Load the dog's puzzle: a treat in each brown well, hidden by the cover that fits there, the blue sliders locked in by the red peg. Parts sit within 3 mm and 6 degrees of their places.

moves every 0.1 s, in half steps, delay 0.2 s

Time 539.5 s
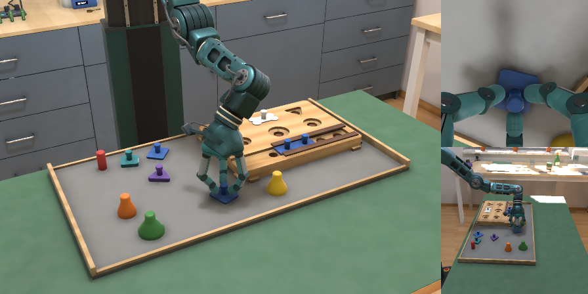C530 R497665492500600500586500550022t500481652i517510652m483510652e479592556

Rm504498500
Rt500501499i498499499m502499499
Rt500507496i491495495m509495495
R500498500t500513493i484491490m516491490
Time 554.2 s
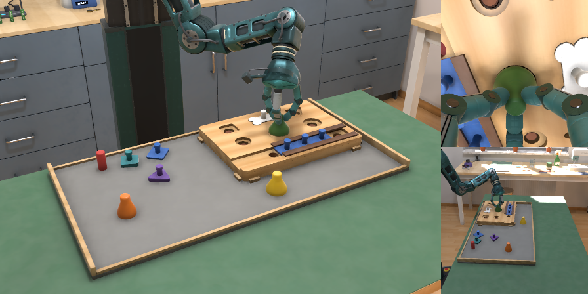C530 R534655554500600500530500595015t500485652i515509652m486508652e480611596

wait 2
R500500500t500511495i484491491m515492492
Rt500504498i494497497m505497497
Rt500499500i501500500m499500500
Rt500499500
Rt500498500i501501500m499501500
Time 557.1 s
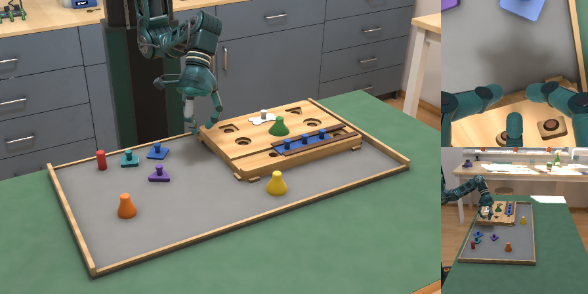C530 R476652539501600500537500593029t500477652i520511652m480511652e448618608

R395508474500504500500
R394508472499504503500
R401512474499504503500
R415516475499504503500
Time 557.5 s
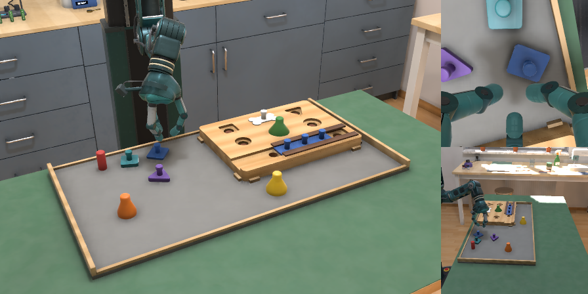C530 R454654534501600501540499592029t500477652i520511652m480511652e447618610

R439522484
R464524489498502501500
R486516497
R496506499
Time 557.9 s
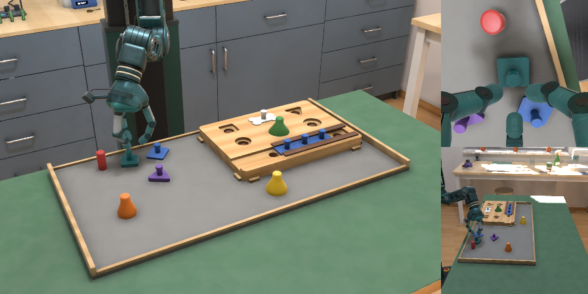C530 R438658530500600500542500591029t500477652i520511652m480511652e447618609

hold
hold
R500512500
R497522499
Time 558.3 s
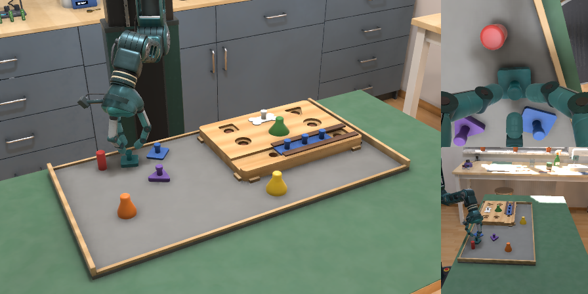C530 R437659529500600500542500591029t500477652i520511652m480511652e447618609

R498528501
R500522500
R500514500
hold
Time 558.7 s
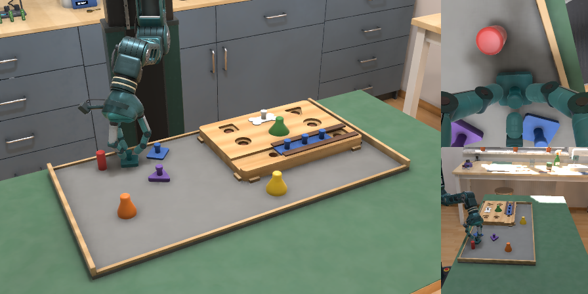C530 R437664529500600500542500591029t500477652i520511652m480511652e447618610

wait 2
Rt500504500i496498500m504498500
hold
Rt500504500i496498500m504498500
Rt500504500i496498500m504498500
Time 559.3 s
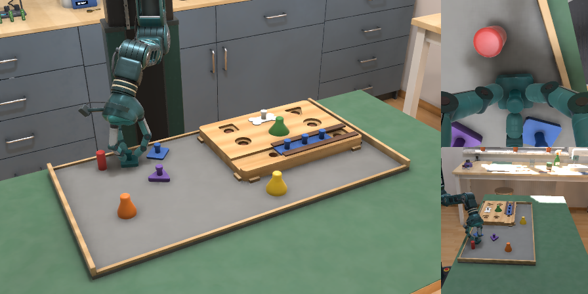C530 R437664529500600500542500591025t500479652i518510652m482511652e447618610

Rt500504500i496498500m504498500
Rt500501500i499500500m501500500
Rt500504498i494497497m506497497
Rt500510495i487492492m513492492
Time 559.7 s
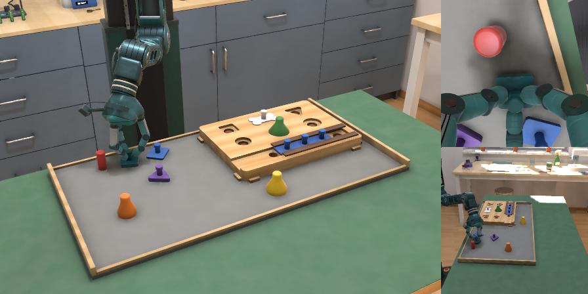C530 R437664529500600500542500591016t500484652i514508652m486508652e447618610

Rt500515492i480488487m520488487
hold
R503490501
R508472504500496500500
R526456512500492500500
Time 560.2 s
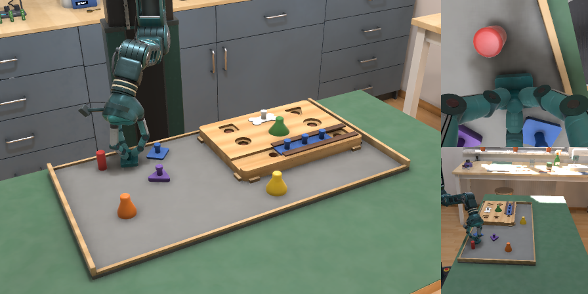C530 R437664529500600500542500591012t500486651i512507651m488507651e447618610

R551448524500490500500
R577454536500488500500
R593466545502486499500
R600480549502486499500
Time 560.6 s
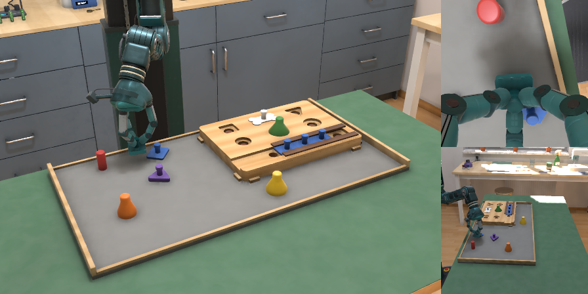C530 R449654535500600499535501594012t500486651i512507651m488507651e447618613

R603492550502486499500
R602498548502486499500
R603500550502484499500
R603502550501486497500
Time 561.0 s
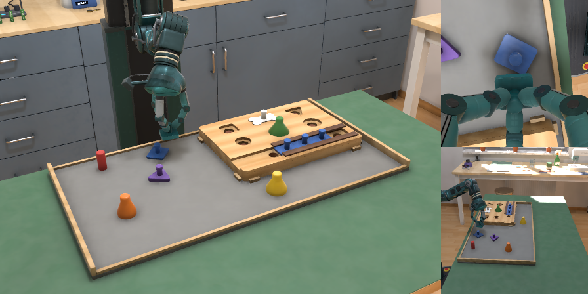C530 R467652544499600500526501597012t500486651i512507651m488507651e444618615

R605502549501486497500
R602502546502486499500
R597504544502486499500
R579510537501488497500
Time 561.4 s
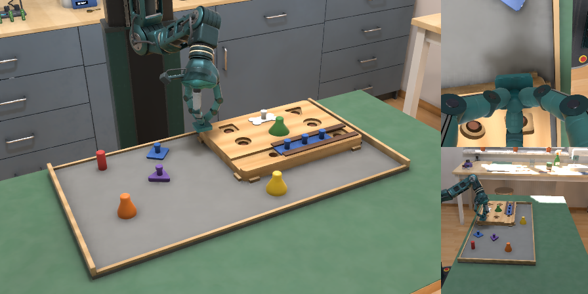C530 R488652554499600499516501599012t500486651i512507651m488507651e444618611

R554516525501492497500
R528516513502496499500
R510508505
R503502501
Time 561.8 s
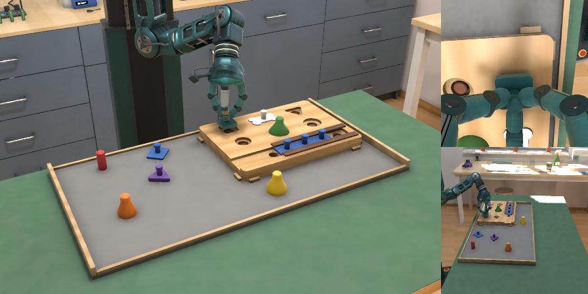C530 R500654559499600500510500600012t500486651i512507651m488507651e448618608

hold
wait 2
R498504501
R498506501500502500500
R500510500
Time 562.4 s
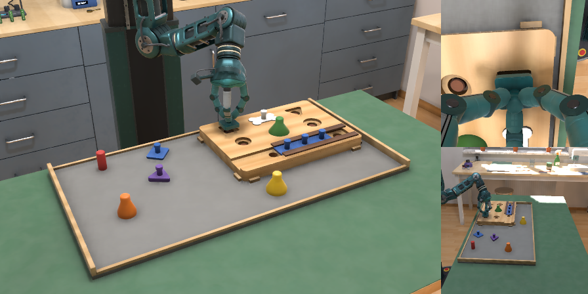C530 R501655560500600500510500600012t500486651i512507651m488507651e448618608

R500510500
R500510500
R500510500
R500512500
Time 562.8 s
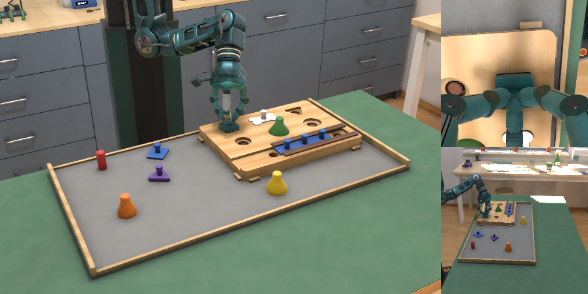C530 R500657560500600500511500599012t500486651i512507651m488507651e448618609

hold
R500504500
hold
hold
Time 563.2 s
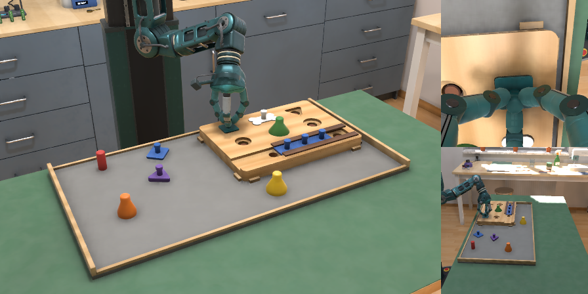C530 R500659560500600500511500599013t500485651i513507652m487508652e447618609

hold
Rt500507497i490494495m510495495
Rt500501500i499500500m501500500
Rt500499500i501500500m499500500
Rt500498500i501501500m499501500
Rt500498499i501501499m499501499
Rt500498499i502501499m498501499
Rt500495500i505503500m495503500
Rt500495501i505503501m495503501
hold
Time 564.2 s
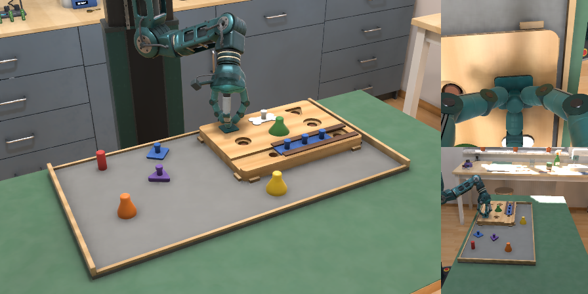C530 R500659560500600500511500599019t500482651i515509651m485509651e447618609

Rt500498501
R500490500
R500474500
R485464493
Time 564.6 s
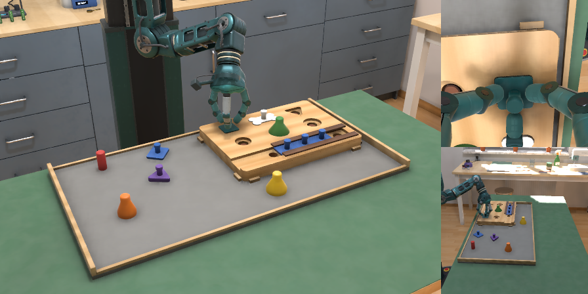C530 R500659560500600500511500599028t500478652i519511652m480511652e447618609

R457468481t500499500
R430482470500500500500
R412496462
R405508460500498500500
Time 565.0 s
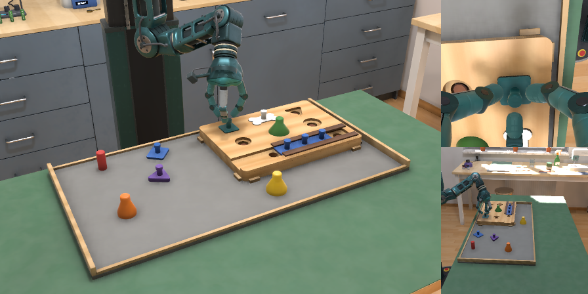C530 R495652557500600500511500599029t500477652i520511652m480511652e445618610

R405512460
R407514459
R409514458
R411516460498498501500
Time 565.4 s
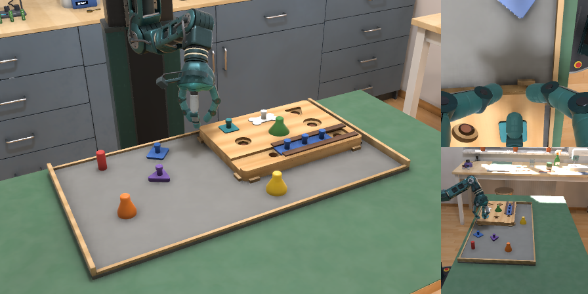C530 R476654549501600501510499600029t500477652i520511652m480511652e441618618

R417516464
R434518471
R457520480
R477518489
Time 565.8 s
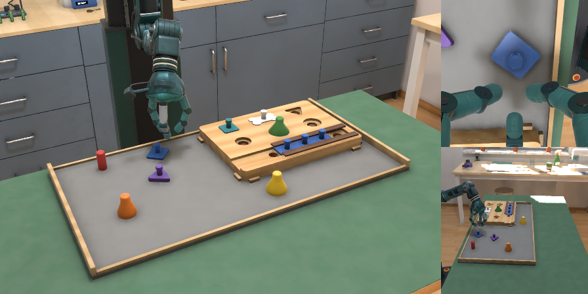C530 R458657541501600501509499600029t500476652i520511652m480511652e445617620

hold
hold
hold
R500512500
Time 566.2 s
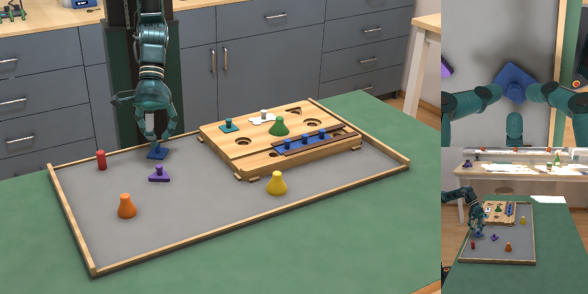C530 R454660539501600500509500600029t500477652i520511652m480511652e445617620

R500524500
R500530500
R500524500
R500514500
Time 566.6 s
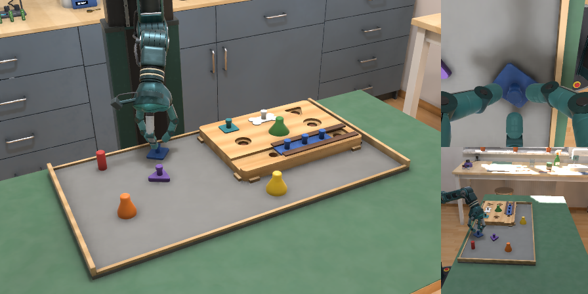C530 R454664539500600500509500600029t500476652i520511652m480511652e445617621

hold
hold
hold
Rt500505500i496498500m504498500
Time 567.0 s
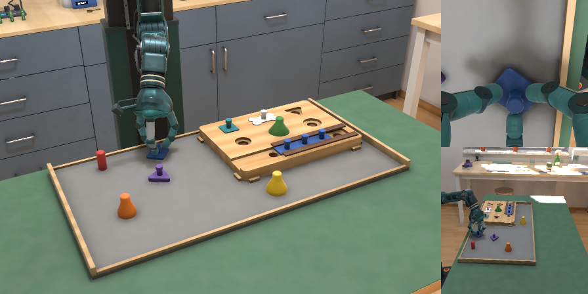C530 R454665539500600500509500600029t500477652i520511652m480511652e445617621

Rt500510500m508496500
Rt500504500m503498500
Rt500505500i496498500m504498500
Ri496498500m503498500
Ri496498500
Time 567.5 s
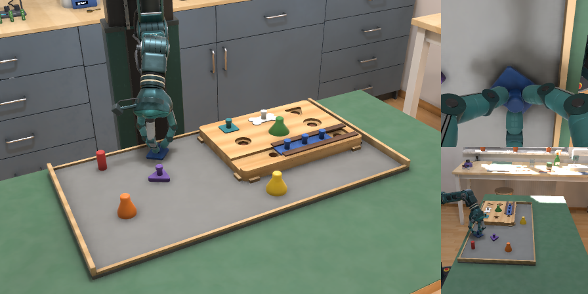C530 R454665539500600500509500600017t500484652i515509652m486508652e445617622

Rt500505497i493496496m507496496
Rt500511494i486492491m514492491
R504492499500504500500t500512493i485491490m516491490
R512476498500510500500
R534464494500518500500t500513494i484490490m517490490
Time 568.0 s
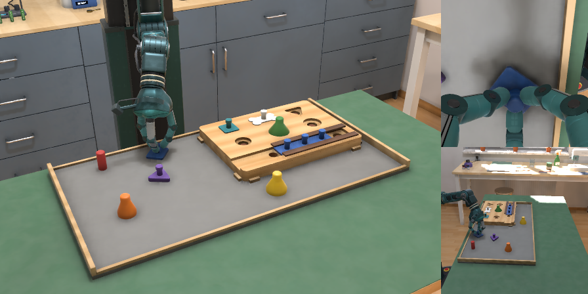C530 R454665539500600500509500600013t500486652i513508652m488507652e445617621

R565460487500526500500t500514493i482490489m518490489
R591466480500532500500i482489488m518489488
R604474477500534500500
R609482478500536500500i482490489
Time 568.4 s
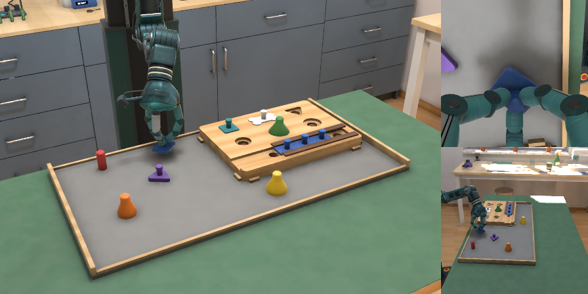C530 R463658538500600499523500597012t500486651i513508651m488507651e445618613

R611488479502538499500
R611492479502538499500t500513493i483490489m517490489
R611492479502538499500
R611494477500536500500
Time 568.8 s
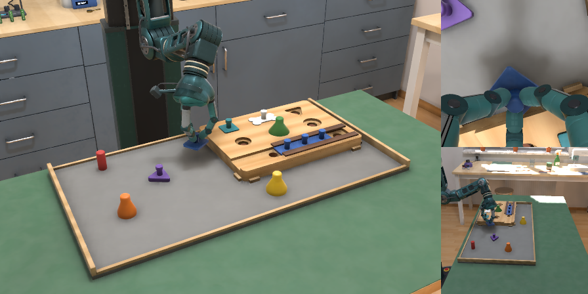C530 R485655533500600500548500588012t500486651i513508651m488507651e457617597

R611494477499536498500
R607496479499536498500
R601498481502534499500
R581502484502528499500
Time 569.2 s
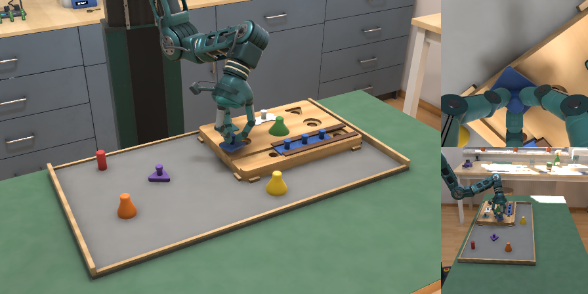C530 R508654528500600500569501572012t500486651i513508651m488507651e475609584

R555510489499520498500
R528514496499512498500
R510508499
hold
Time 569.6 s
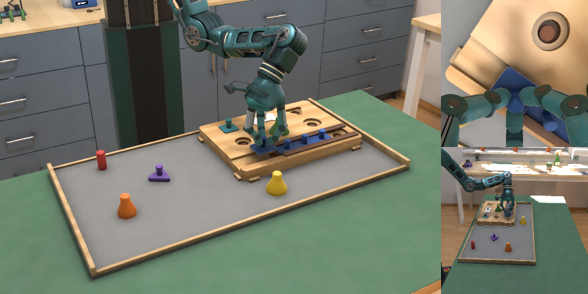C530 R523655525500600500581500558012t500486651i513508651m488507651e487602577

hold
hold
R500502500
R500504500500502500500
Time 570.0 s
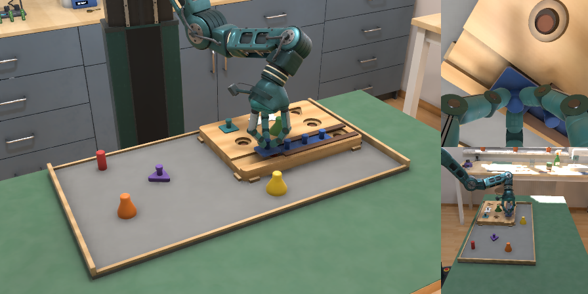C530 R524656525500600500582500558012t500486651i513508651m488507651e487601577

R500506500
R500508500500502500500
R500510500
R500510500
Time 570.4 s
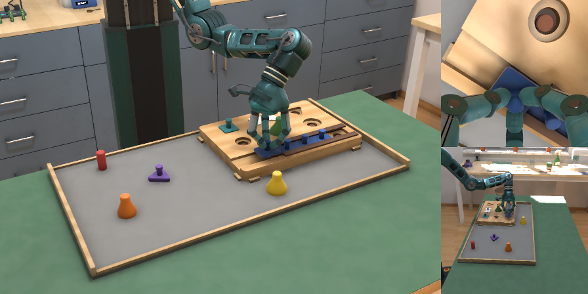C530 R524657525500600500582500557012t500486651i513508651m488507651e487601577

R500510500
R500512500
R500508500
hold
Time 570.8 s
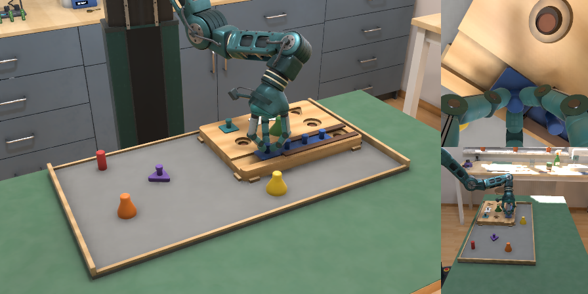C530 R524659525500600500582500557012t500486651i513508651m488507651e487601577

R500500500
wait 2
R505500502
R510498505
R521498512
R529498517
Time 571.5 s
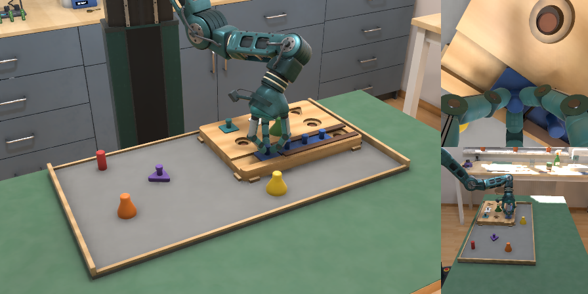C530 R525660526500600500583500556012t500486651i513508651m488507651e488601577

R536498519
R539500520
R538500518
R531498516
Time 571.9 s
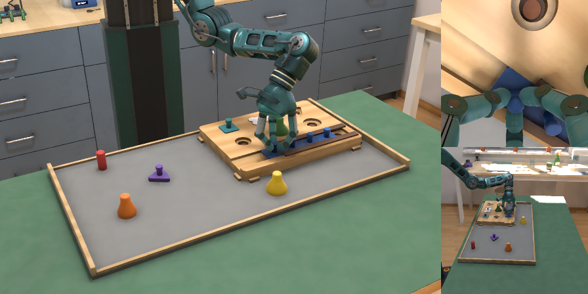C530 R531659529500600500582500557012t500486651i513508651m488507651e492598577

R523498511
R513500508
hold
R503498501
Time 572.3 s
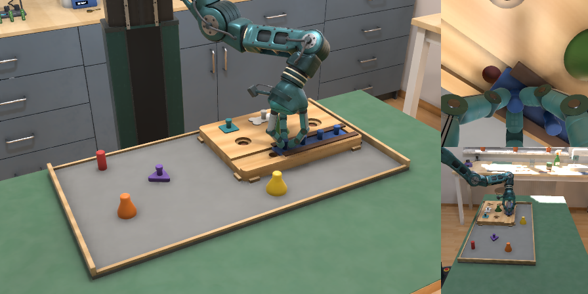C530 R537659532500600500583500556012t500486651i513508651m488507651e496595577

hold
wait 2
R500500500t500507497i491494495m509494495
Rt500501500i499500500m501500500
Rt500499500i501500500m499500500
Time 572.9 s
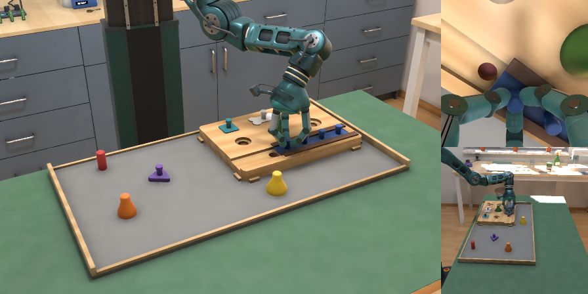C530 R537659532500600500582500557012t500486651i513508651m488507651e496595577

Rt500498500i501501500m499501500
Rt500498499i501501499m499501499
Rt500498499i502501499m498501499
Rt500494500i505503500m495503500
Rm495503501
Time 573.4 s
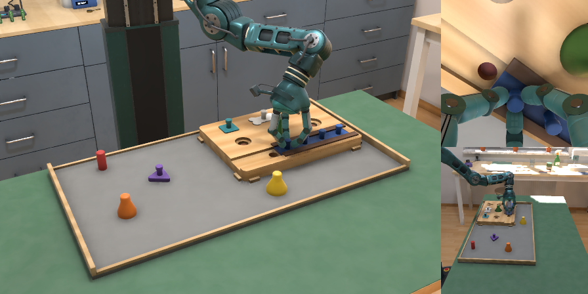C530 R537659532500600500582500557017t500483652i515509651m486508652e496595577

Ri503502501
Rt500498501
R500490500
R500474500
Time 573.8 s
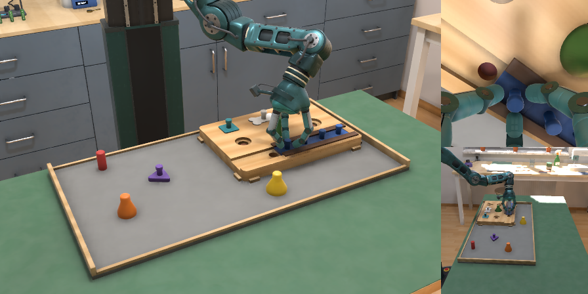C530 R537659532500600500582500557028t500478652i520511652m481511652e496595577

R495466485500494500500
R488470460500484500500
R482480432500474500500
R478490414500468500500
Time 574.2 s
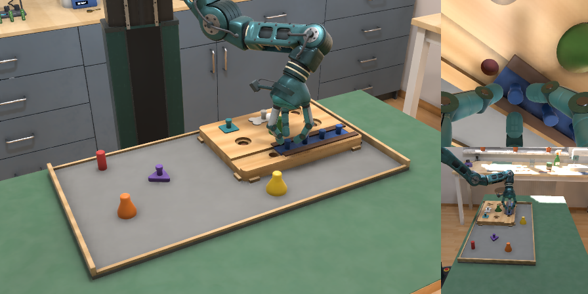C530 R537655530500600500581500559029t500477653i520512652m481511652e495595576

R473500408500466500500
R473504408498464501500
R477504413498466501500
R479508423498470501500
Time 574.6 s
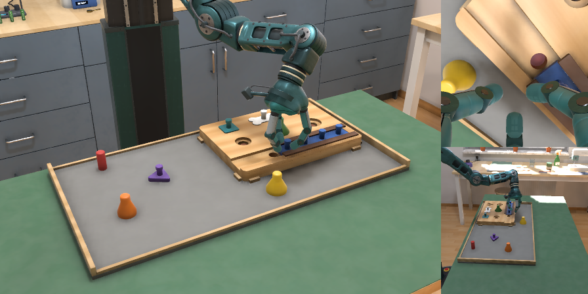C530 R532653513500600501566499576029t500477653i520512652m481511652e493592568

R485510440499476498500
R491516463499482498500
R495514481497490499500
hold
